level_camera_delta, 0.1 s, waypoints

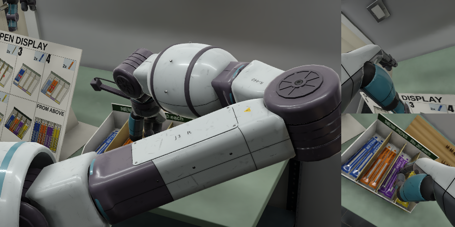R -104 792 1108, -13 94 -32, 34 35 87, 0, tips 44 95 117, 41 136 150, 7 50 80. L -421 531 1417, 0 100 0, -9 0 -100, 119, tips 22 14 152, 30 -130 154, 6 -130 154. Base. Camera 852, -3 52 86, 100 5 0

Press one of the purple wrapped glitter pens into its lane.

R500505500500499500500t500500501i499500500m500500500 L500500500 B500501500
